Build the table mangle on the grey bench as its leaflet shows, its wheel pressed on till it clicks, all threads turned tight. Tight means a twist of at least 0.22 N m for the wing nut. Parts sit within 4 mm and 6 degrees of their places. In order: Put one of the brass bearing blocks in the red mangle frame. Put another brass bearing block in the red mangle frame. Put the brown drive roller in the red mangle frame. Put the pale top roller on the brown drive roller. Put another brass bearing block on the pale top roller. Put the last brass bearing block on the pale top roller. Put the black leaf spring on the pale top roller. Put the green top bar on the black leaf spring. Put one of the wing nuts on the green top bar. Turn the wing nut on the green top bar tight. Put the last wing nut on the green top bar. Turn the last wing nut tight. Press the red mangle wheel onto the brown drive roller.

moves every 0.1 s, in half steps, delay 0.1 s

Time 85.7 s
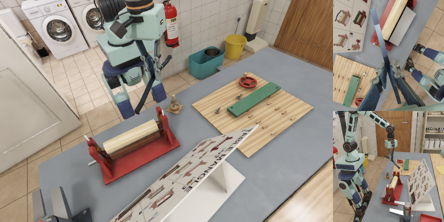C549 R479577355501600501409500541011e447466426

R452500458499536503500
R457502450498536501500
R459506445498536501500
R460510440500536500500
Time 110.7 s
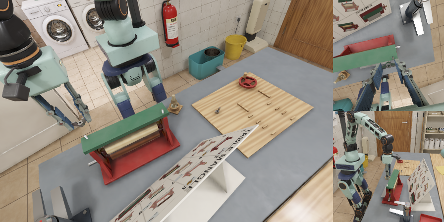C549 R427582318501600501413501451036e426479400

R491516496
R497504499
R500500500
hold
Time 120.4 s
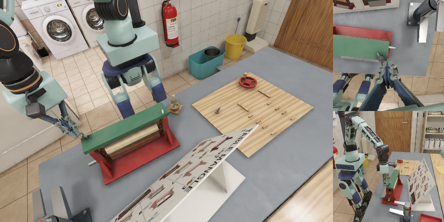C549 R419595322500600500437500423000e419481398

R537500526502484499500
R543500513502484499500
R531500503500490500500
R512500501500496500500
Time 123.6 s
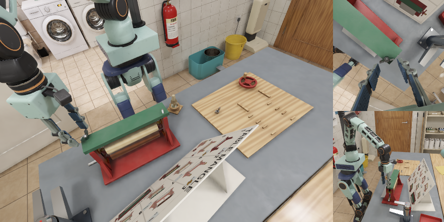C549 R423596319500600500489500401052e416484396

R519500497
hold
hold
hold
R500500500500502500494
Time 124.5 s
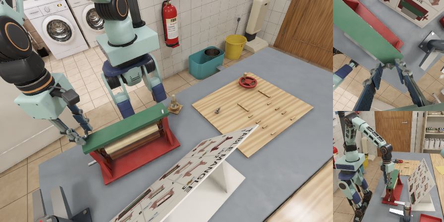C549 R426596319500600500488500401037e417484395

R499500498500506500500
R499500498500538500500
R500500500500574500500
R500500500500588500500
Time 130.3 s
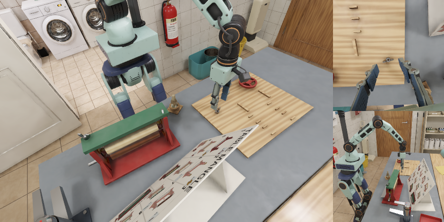C549 R541627368500600500428500431051e483497397

R502534499
R500532500
R500528500
R500526500
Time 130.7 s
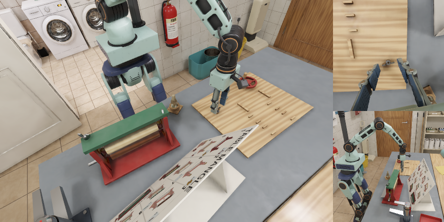C549 R541634368500600500428500431051e486502395

R500522500
R501520502
R501512502
hold
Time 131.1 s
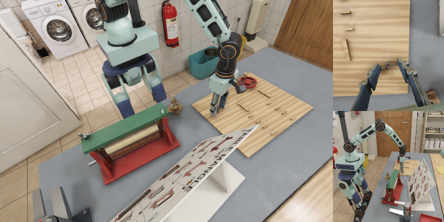C549 R541638368500600500428500431051e487504394

hold
R500500500500500500460
R500500500500500500460
R500500500500500500460
R500500500500500500460
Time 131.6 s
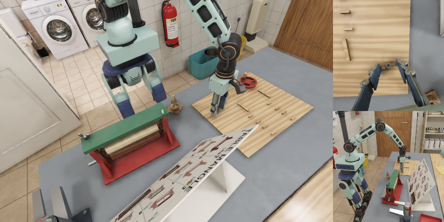C549 R541638368500600500428500431037e487504394

R500500500500500500490
R500500500500500500490
R500500500500500500490
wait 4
R500484500
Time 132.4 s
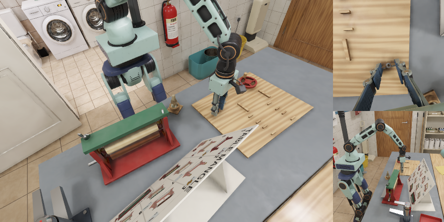C549 R541638368500600500428500431036e487504394

R500464500e482482501
R499442498e473470505
R493430495
R482416492
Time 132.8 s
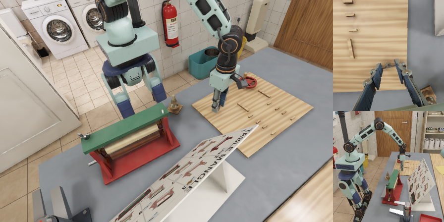C549 R541629368500600499428500431036e482497396

R468408483
R454410475
R444420469
R438428465
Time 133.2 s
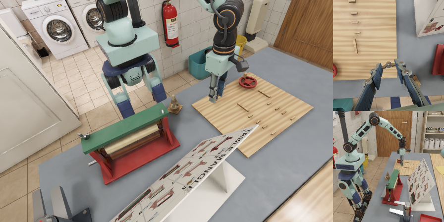C549 R533610364500600499428500431036e470486400

R433430464
R428434459
R425440459
R422448456
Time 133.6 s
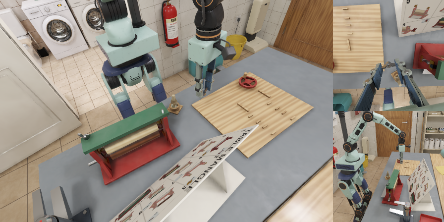C549 R518594356500600500428500431036e458478404

R419452455
R415458453
R416464454
R421472454
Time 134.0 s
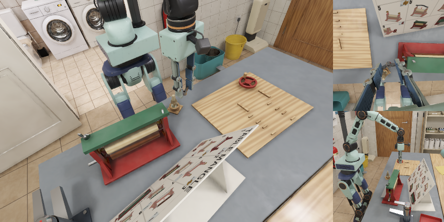C549 R500584346500600500428500431036e449475407

R430484458
R451504472
R474518487
R491516496
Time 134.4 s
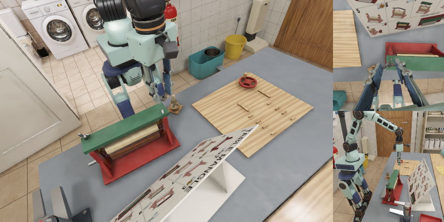C549 R486583338500600500428500431036e445475406

hold
hold
hold
R499516503
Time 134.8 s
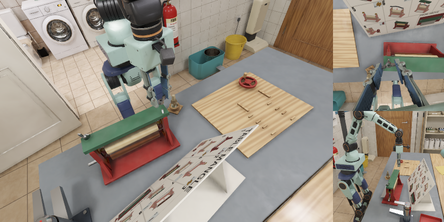C549 R486584338500600500428500431036e445475406

R497530504
R497532504
R498524501
R500516500
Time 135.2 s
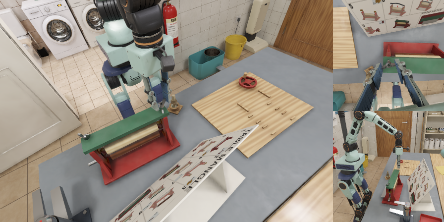C549 R485590339500600500428500431036e445476404

R500510500
R500508500
R500508500e493504492
hold
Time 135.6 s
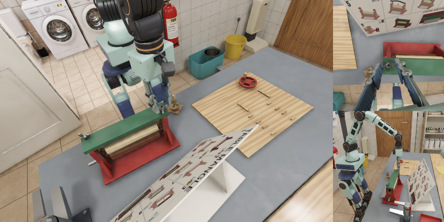C549 R485592339500600500428500431036e445477402

hold
hold
R500510500
R500520500500508500500
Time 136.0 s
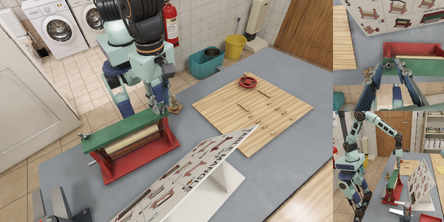C549 R485593339500600500428500431036e445477402

R500516500500546500500
R500504500500586500500
R501502502500606500500
R503502501500608500500
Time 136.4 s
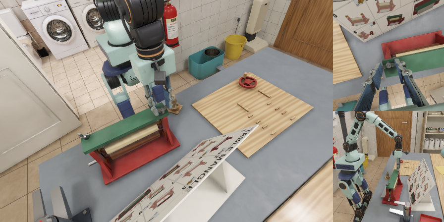C549 R485595339500600500405500469036e449477403

R503502501500608500500
R503502501500602500500
R503502501500564500500
hold
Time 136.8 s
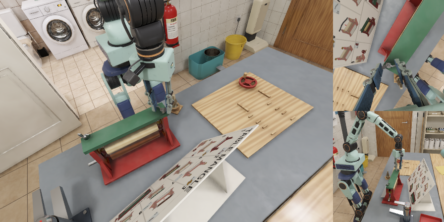C549 R485595339500600500410500543036e453477405

hold
hold
R504502500500500500510
hold
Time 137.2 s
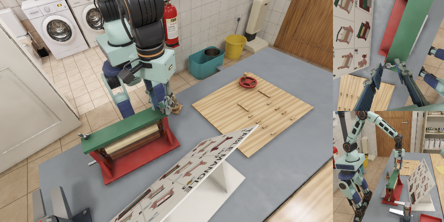C549 R485595339500600500412500547037e454477405

hold
hold
R502500508
R509500520
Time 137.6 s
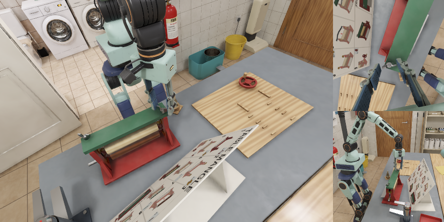C549 R486595339500600500412500547046e454477405

R515500528500500500497
R515498528
R509500520
R505500509
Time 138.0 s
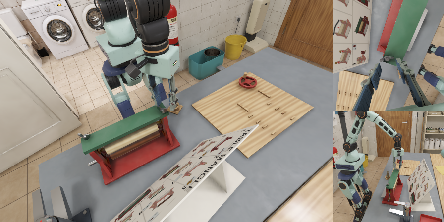C549 R489595344499600500412500547043e454475408

hold
hold
R500500500500500500460
R499500498500500500460
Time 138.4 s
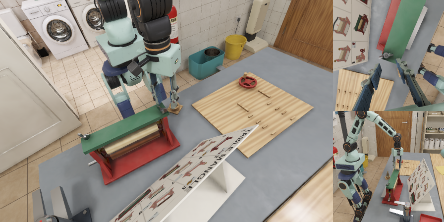C549 R489595345499600500412500547043e454475408

R500500500500500500460
R500500500500500500463
hold
hold
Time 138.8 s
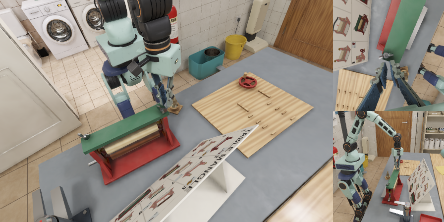C549 R489595345499600500412500547000e454475408

hold
hold
R504500498500496500500
R511500494500488500500
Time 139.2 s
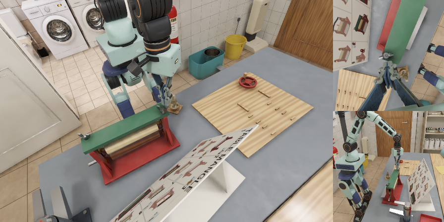C549 R489595345499600500411500546000e455475408

R516500482500484500500
R519502467500482500500
R511502458500482500500
R496500454500482500500
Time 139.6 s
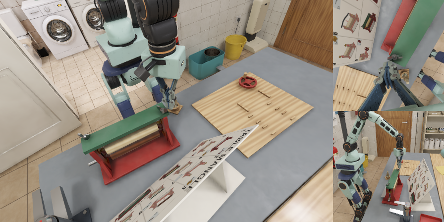C549 R492595339499600500406499534000e456478403

R480498459499482498500
R466500466499484498500
R457500480500484500500
R456500494500482500500
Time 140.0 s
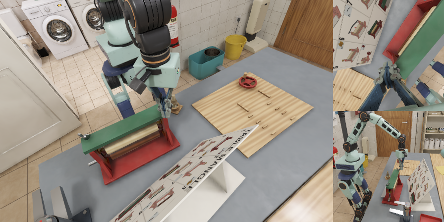C549 R486595332500600500402500522000e453480399

R459500513500482500500
R464500531500482500500
R478500539500484500500
R491500546500484500500
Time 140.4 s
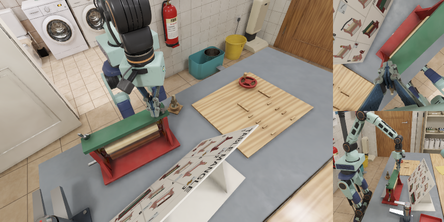C549 R479595336500600500400500508000e448477404

R507500546501482502500
R524500544501482502500
R536500528500482500500
R543500516502482499500e504502495
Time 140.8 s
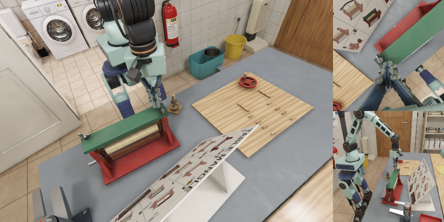C549 R482595345500600499400500495000e449474408

R546500500502482499500
R544500481500484500500
R534500466500484500500
R521500459500482500500
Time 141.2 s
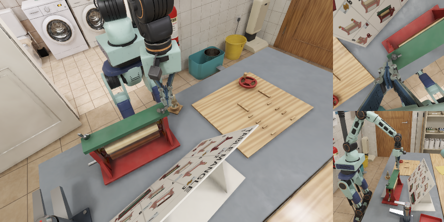C549 R491595342500600500402500482000e451477404

R505500454499482498500
R487500455500482500500
R472500461500484500500
R465500473499484498500
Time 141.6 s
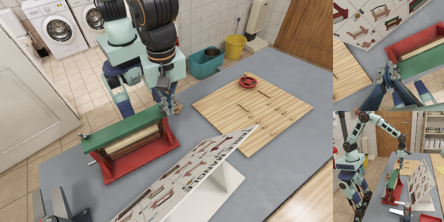C549 R490595333500600501405500469000e451481398

R458500489497482499500
R454500507498482501500
R461500524500482500500
R469500535500484500500
